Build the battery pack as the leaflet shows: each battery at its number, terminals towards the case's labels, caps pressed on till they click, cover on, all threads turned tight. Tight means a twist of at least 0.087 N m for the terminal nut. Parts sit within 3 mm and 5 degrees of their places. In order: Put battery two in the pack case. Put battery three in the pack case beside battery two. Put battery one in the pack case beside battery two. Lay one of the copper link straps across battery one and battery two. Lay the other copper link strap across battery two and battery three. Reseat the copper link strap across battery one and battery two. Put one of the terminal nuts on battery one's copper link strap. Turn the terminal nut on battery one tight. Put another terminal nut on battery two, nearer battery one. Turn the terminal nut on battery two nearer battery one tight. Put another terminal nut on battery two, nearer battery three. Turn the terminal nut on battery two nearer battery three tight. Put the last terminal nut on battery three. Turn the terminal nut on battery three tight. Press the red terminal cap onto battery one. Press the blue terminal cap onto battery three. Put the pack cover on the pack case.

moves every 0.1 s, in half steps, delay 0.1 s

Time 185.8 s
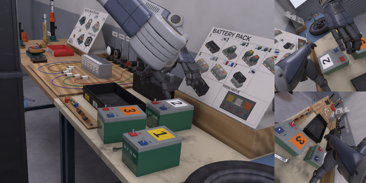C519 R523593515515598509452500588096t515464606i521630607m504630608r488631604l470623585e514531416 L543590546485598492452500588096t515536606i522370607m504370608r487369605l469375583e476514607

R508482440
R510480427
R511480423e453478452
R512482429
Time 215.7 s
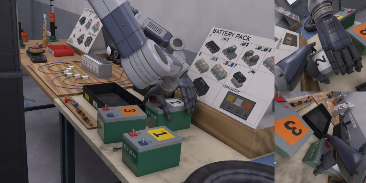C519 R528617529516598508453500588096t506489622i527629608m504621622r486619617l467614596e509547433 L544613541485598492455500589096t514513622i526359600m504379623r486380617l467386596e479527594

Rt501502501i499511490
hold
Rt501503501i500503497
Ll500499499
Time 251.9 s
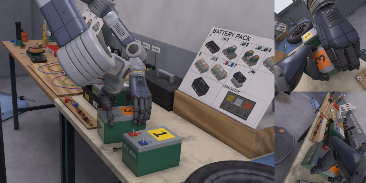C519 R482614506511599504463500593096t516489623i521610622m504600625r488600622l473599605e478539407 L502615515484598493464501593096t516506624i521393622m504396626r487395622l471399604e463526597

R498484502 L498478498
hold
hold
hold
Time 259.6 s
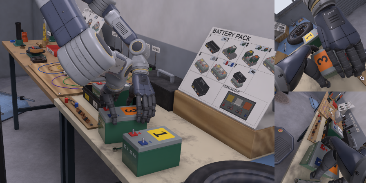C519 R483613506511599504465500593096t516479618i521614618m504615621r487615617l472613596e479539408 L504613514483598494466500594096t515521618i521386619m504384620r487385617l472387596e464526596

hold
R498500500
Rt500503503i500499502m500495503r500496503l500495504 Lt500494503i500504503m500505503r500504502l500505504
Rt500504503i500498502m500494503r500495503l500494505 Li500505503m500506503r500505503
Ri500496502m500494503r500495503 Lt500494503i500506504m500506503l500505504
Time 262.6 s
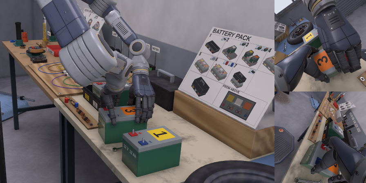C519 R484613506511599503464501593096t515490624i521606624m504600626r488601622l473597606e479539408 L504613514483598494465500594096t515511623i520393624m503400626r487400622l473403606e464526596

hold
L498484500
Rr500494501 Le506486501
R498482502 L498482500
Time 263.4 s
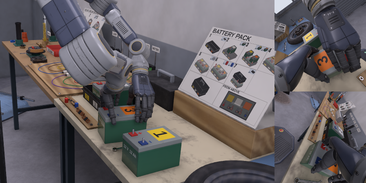C519 R483613506511599503464501593096t515491624i522607624m504602626r488602622l473597606e479539408 L504613514483598494465499594096t515511623i520393624m503401626r487400622l473403606e465524596

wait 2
L498480498
R498478502 L498476498
R498474502 L498474500
R498472502 L498472500
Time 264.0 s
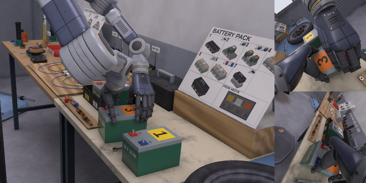C519 R484612506511599503464501593096t515491624i522607624m504602625r488602622l473597606e479539408 L504612514483598494465499594096t515511623i520394624m503401626r487401622l473403606e465524596

R498472502 L500458500
R498460500 L500458500
R498468500 L500474498t502454501i500518503m501515500r500507501
R498482500t501540499i499478503m500484499r500496500l500498501 L498494500t502477494i500511498m500510500r500503500l500504502
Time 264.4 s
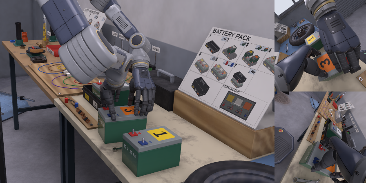C519 R483608506511599504464501593087t515498626i521601626m504599625r488598622l473597606e479537407 L504606514483598494465500594051t515480627i520418629m504410625r488405622l473403606e466520598

Rt502525496i500487500m500493500l500495502 L500510498t505462478i500537487m501539495r500502500l500511503
Rt504524495i500484499m500494499r500497500l500495502 Lt499496499i501526496m500505500r500501499l500504502
Rt504525494i499482498m500495499r500496500l500495502 Lt498510504i501512498m500503500r500502499l500504501
Rt504526493i499481498m500496499l500497501 Li501506500m499497502r500502499l500506500
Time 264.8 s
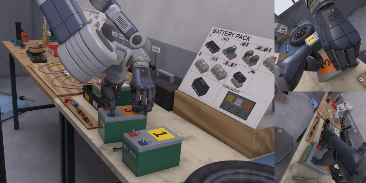C519 R484606506511599504465500594054t513517627i521590628m504582625r488594622l473593608e479537406 L505607514483598494466500594000t517448618i520441626m505438624r488408622l473411609e466521598

Rt504528493m500496500r500497500l500496501 Lt499505502i500506499m499502501r500504500l500505501
R498486500500500500500t504530492r500496499 L498500500r500505500
Rt504529493i499481499m500498500 Lt500497500m500504500r500505500l500502499
Rt506527488i499468494m500484498r500496499l500493500 L497500504r500505500
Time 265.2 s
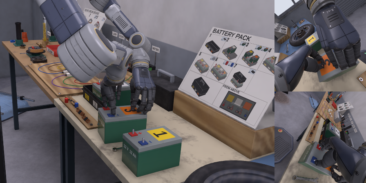C519 R484605506512599504465501594038t512529624i522588627m504577624r488589622l473588609e479537406 L504606514483598494466500594005t515461624i521448626m504433625r488412622l472415610e466521598

Rt502513493i499469494m500483498r500494500l500485500 Lt500497500m500504501r500505500
Rt501509494i499470493m500485497r500494500l500483500 Lt500496500m500504501r500505500l500505500
R506512491t501505498i499472493m500489498r500494500l500483500 Lm500504501r500505500l500506500
R505512493t501505499i499479494m500491499r500495500l500488500 Lm500505500r500505500
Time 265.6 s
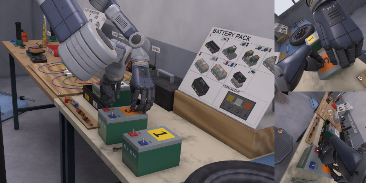C519 R483604507511599504465501594000t518554613i521566624m504559621r488582621l472572609e479537407 L504606514483598494466500594001t515459625i521448626m504438625r488419622l473420609e465521598

Rt500502501i499485496r500495500l500491500 Lm500505500r500505500l500505500
Rt500503500i499484496m500495500r500495500l500494500 Lt500498499m500505500r500505500l500505500
Rt501506498i499482495m500495500r500495499l500495500 Lm500505500r500505500l500505500
Rt501507497i499481494m500495500r500495499l500496500 Lm500504500r500505500l500505500
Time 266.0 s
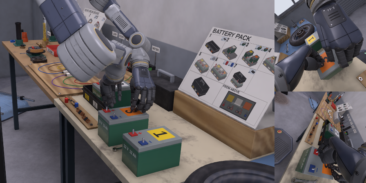C519 R483605507511599504465500594000t518556614i521563624m504551621r488577621l472561609e479537407 L504606514483598494466500594000t515459625i521448626m504444625r488424622l473426609e466521598

Rt501509495i498479493m500495499r500495499l500496500 Li500503499r500506500l500506500
R506504489t500504499i499484495m500501501r500500501l499501501 L500498498t500501500i500499500m500495501r499502500l499502501
R506492489498498498500t497474511i500508502m499526507r499516502l497517502 L500494498500498500500t500524503i501476503m499474504r499484502l498484500
R507488483498494498500t496440510i501537499m499556504r500528501l497543494 L498492498500494500500t500546499i503449498m499450500r500466499l497469496
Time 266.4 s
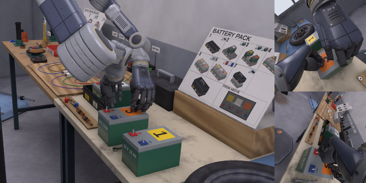C519 R483604507511599504465500594000t517557614i520563625m504547621r488571621l472557610e479537406 L504606514483598494466500594000t515459625i521448626m504447625r488430622l472432609e466521598

R508492477498488500500t496430504i501544496m500557499r500539495l500545490 L498494498500488500500t501553495i500448495m500445495r500461496l500466491
R508496479498484500500t500445495i500538494m501538495r500526495l502532489 L497498495500484500500t500542491m501456491r501476495l500474489
R510500477498484498500t499465492i500521493m501518495r500516495l503513494 L498498498500484498500i498481493m501480494r500485495l502486492
R507500481500488500500t502481493i499509496m500509497l502508494 L498498498500486498500t500510496m500495498l501492494
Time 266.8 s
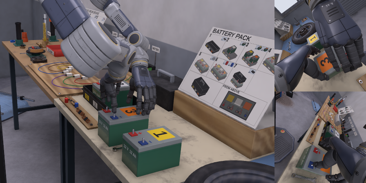C519 R485603503512599504458501591093t515497624i522605623m504605624r488609619l470604602e482533405 L504606514484598493458500591096t515511623i522395623m504390623r487391620l471397602e466519599

R502500488498492500500t502494497r500503499 L498498500500490500500l501496497
R501500496498494500500t502498500m500503499
R498498500500498500500l499504497 Lm500501500
Rt501500501 L498498500
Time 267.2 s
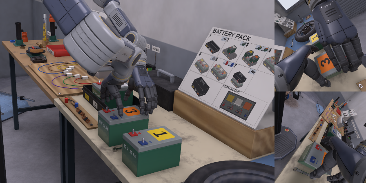C519 R487603500511599505451502587096t517479618i521614619m504614621r488615617l473609599e483531404 L505605514485598491451500587096t515520619i521386620m504385621r487385617l472388597e467517599

Rt499501500
Rl500501499
R498506502 L498504500
R496516501l500501499 L498512502
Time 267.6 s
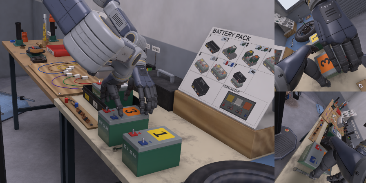C519 R487603500511599505451501587096t516480619i521614619m504614621r488615617l472611597e483531404 L505605514485598492451500587096t515521619i521386620m504386621r487385617l472388597e467517599

R495526503502498500500t499500500 L496518501500498500500
R495532503 L496518501e499510494
R495532503 L496518501e499510494
R495526503 L498518500
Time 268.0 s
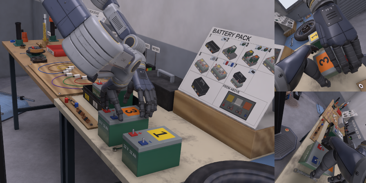C519 R486608501511599506451501587096t515480619i521614619m504614621r488615617l472610599e482533405 L504609514485598491451500587096t515521619i521386620m504386621r487385617l472388597e466519599

R496516501 L496514499
R496506501
R498500500500500502500
hold
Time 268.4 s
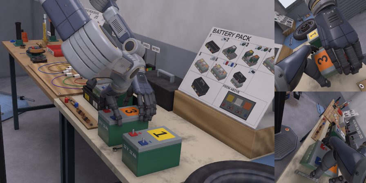C519 R486612502511599506451500587096t515480619i521614619m504614621r488615617l472610599e481535406 L504612514485598491451500587096t515521619i521386620m504386621r487385617l472388597e465521598

hold
R498500500t500505503i500497502m500495503r500495503l500492505 Lt500494503i500506503m500504503r500505503l500505504
hold
Rt500506503i500497502m500495503r500495503 Lt500494503i500506503m500505503r500505503l500505504
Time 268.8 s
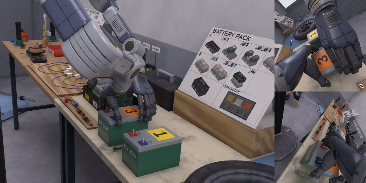C519 R486612501510599506451500587096t515481619i521613619m504614621r488614617l472608600e481535407 L504612514485598491451500587096t515520619i521387620m504386621r487386617l472389597e465521598

Rt500505502i500496502m500494502r500495503l499495503 Lt500496502i500504502m500506502r500505502l501506504
Rt500506502i500496502m500494501r500495502l499495503 Lt500497502i500504502m500506502r500505502l501506503
Ri500496503m500495501r500495501 Lt500497501i500499499r500505501l500505503
Ri500497502m500494500r500495500l500496502 Lt500495502m500504501r500504501l500502501
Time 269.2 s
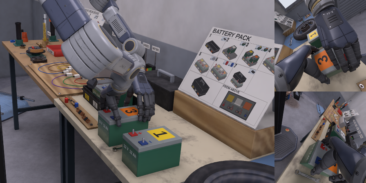C519 R486612501510599506451500587096t515488623i521609622m504606625r488607621l472597606e481535407 L504612514485598491451500587096t515514622i521392623m504393625r488393621l472397603e465521598

Ri500496502m500499500r500495500l500495502 L498500502t500493502i500498499m500501500r500505500l500499500
Rt500502501i500500499r500498500l500495501 Lt500492501i500498499r500501500l500499500
R500500500500500498500t500510502i500497501m500497500l500507497 Lt500496501i500498499
Rt501527503i500489503m500492501r500497501 Lt500485504i500505502m500506501r500504501
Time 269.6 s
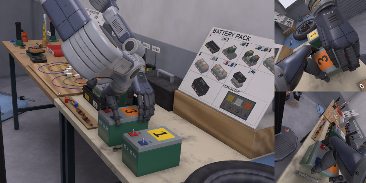C519 R485612502510599506451500587096t515490623i521607624m504604625r488603621l472590609e481535407 L504612514485598491451500587096t515509624i521390622m504394625r488395621l472398603e465521598

Rt501543501i500481505m500487501r500494501 Lt501468505i500514504m500511502r500506502
Rt501547499i499477505m500485501r500492502 Lt501455502i499521505m500515502r500509502
Rm500484501 Lm500515501
R498500502 Lt501456501
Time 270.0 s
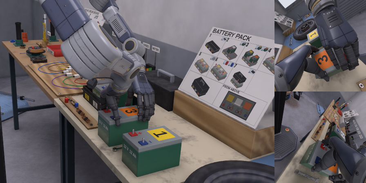C519 R486612501511599506450500587095t515495625i521606624m504603625r488604621l472599605e481535406 L504612514485598492451500587096t515506624i521394623m504394625r488394621l472398603e465521598

Lm500516501
Lr501509502
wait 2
R498506502 L498504498
R498510502 L500510498
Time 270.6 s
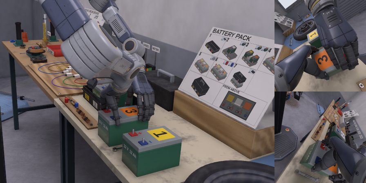C519 R486612501511599506450500587095t515495625i520606624m504604625r488604622l472599605e481535406 L504612514485598491451500587095t516504625i521394623m504394625r488394621l472398603e465522598

R498514502 L500514498
R498520502 L498518498
R498524502t502546498m500486500r500494501 L498522498t501456499i500518503m500514501r500506501
R500526502 L498526500
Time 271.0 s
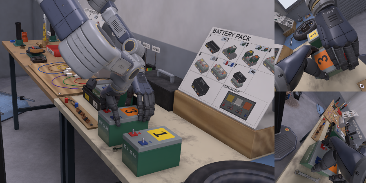C519 R485612501511599507450500587095t515494624i520605624m504603625r487603622l472599605e481535407 L504612514485599491451501587095t516505625i521394623m504395625r488395621l472398603e465522598

R500528502 L498526500
R500528500 L498528500
R500528500
Lm500513501r500507502
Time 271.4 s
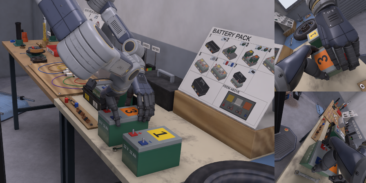C519 R485612502511599507451499587095t514494624i520605624m503602625r487603622l472599605e480536407 L504612514486599491451501587094t516505625i521395623m504396625r488395621l472398603e464523597

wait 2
R500532500 L498530500
R500534500 L498532500
R500536500 L498534500
R502538500 L498536500
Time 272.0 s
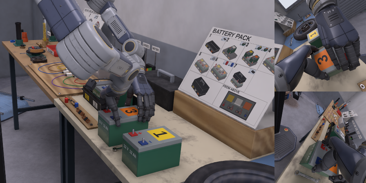C519 R485612502511599508451499587095t513493624i519605624m503602625r487603622l472599605e480536407 L504613514486599491451501587095t516505625i522395623m504396625r488396622l472398603e464524597

hold
hold
R502528500 L498524500
R502518500 L498514500
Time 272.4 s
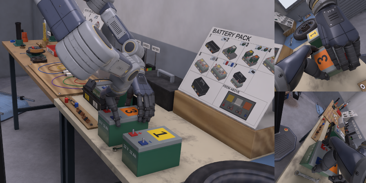C519 R485613502511599508451499587095t513493624i519605624m503602625r487603622l472599605e480536407 L504613514486599491451501587094t517505625i522395623m504396625r488395622l472398603e464524597

R502510500 L498508500e506494499
R500502500e510494504 L498500500
R500498502 L498496500
R498494502 L498492498
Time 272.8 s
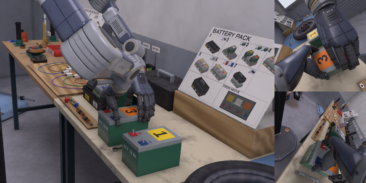C519 R486612501510599507450499587095t515495624i520606624m503603625r487603622l472599605e481535406 L504612514485598492451500587094t517504625i521395623m504395625r488395622l472398603e465522598

R498492502 L498488498r500506501
R498490502 L498486498
R498488502
L498486498
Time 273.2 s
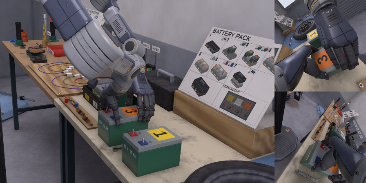C519 R486612501510599506450500587095t516495624i521606624m504603625r488604622l472599605e482535406 L504612514484598492451499587094t516503625i521394623m504394625r487394621l472398603e466521598

R496488501t500545499i500477505
L498486500
hold
Rt499545498i499475505m501485501
Rt498541499i499478505m501487501r501494501 Lt501461500i499516504m500513501
R496496501t500532501i500483504m500489501r500496501 L498492498t501471502i500511503m500510501r501505501
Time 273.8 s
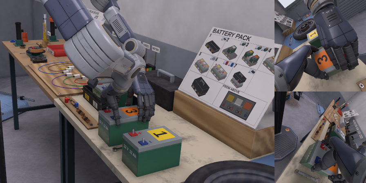C519 R486612501510599506450500587095t516495625i521607624m504604625r488604622l472599605e482534406 L504612514484598492451499587094t515503625i521394623m504394625r487394621l472398603e466521598

R496502501t500525502i500487504m500491501r500497501 L498500498t501478502i500508502m501508501r501504501
R496508501t499521502i500490503m500493500 L500504498t501482503i500505502m501507501
R496514499t499518502i500492502m500494500r500498500 L500510498t501485503i500503501m500505501r500503501
R498520500t499517502i500492502m500496500r499500500 L498514498t500486502i500501500m500504500r500502500
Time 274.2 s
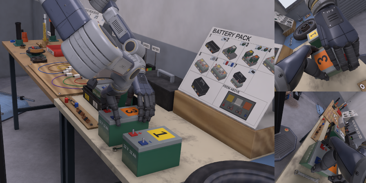C519 R486612502511599507451499587096t516492624i521607624m504602625r488603622l472599605e481535406 L505612514485598491451500587096t515507625i521394623m504395625r488395622l472398603e465522598

R500522498t500516503i500493502m500498500r500501500 L498516500t500486503m500502500r499500500
R501522496t500516503m500497500r500499500 L498516500t500487503i500499500
Rt500515503i500494502r500499500 Lr500501500
R501520494494500499500m500498500 L498514502t500487503m499500500
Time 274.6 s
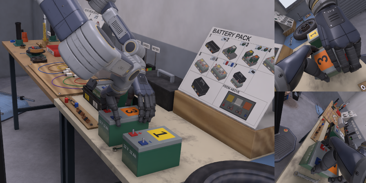C519 R485612502510599508451498587096t515490623i520607624m504601625r487603622l472599605e481535407 L505613513485598491450500587096t515510624i521394623m504396625r487395621l472398603e465523597

R501520494t500515503i500495501 Lt500487503
Lt499487503r500502501
Lt498488503
Rt500519503i500493502r500499500 Lt498483503i500502500m500501500
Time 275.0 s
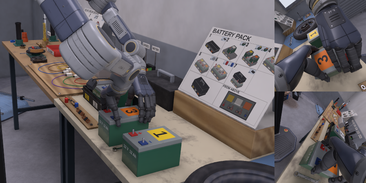C519 R485613502510599507451498587096t515489623i520607624m504601625r487602622l472599605e481536407 L505613514485598491450500587096t516509624i521393623m503395625r488395621l472398603e465523597

R501516494t501533504i500486504m500494501r500497500 Lt498468504i499509503m501505501r500503501
Rt502548501i500478505m500489501r500495501 L496510499t499451501i499516503m501509501r500504501
R501516494t502550500i500477505r500495501 L496510499t499449501i499516503
R501516494 Lm500510501r500506501
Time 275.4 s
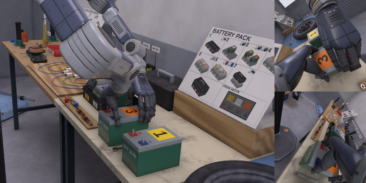C519 R485612502510599507451499587096t515490623i520606624m504600625r487600622l472599605e481536407 L505613514485598492451499587096t516507625i521395623m504395625r488395622l472398603e466523597

Li500517503m500512501r500507502
Lr500508502
Lt498456499
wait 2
R498508498t500525503i500489503m500495500r500498500 L496506497
R498502502t499500500i500501500m500499500r500500501 L496504497
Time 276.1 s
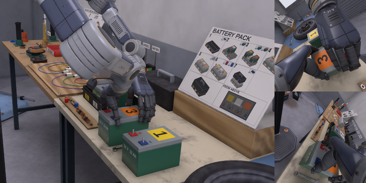C519 R485612502510599507451499587096t515490623i520606624m504600626r487600622l472599605e481535407 L505613514485598491450500587095t516505625i521395623m504395625r487395622l472398603e465523597

R498500502t500499500i500502499m500502500r500502500l500501499 L496502499500502500500
Rt499499500i500504499m500503500r500503500l500502499 L496500499
R499504496495500503500t499499500i500505497m500505500r500505499l500504498 Lt497455499
R499506494492500509500t499496498i500511494m500509497r500508497l500507496
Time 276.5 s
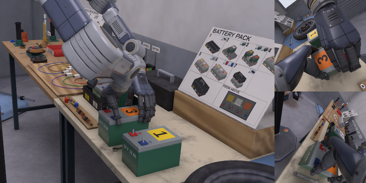C519 R486612503510599507451499587096t516486622i521606624m504601626r487602622l472598605e481535407 L505613514485598491451500587095t516504625i521395623m504395625r487395622l472398603e465523598

R501504494492500511500t500491495i500508495m500511496r500510496l500511493
R503504494494500509500t500492495i500503498r500508496
R501504496495500507500t500497498
R500502498497500508500i500498501r500502499 Lt496456499i501517504m501512501r501507501
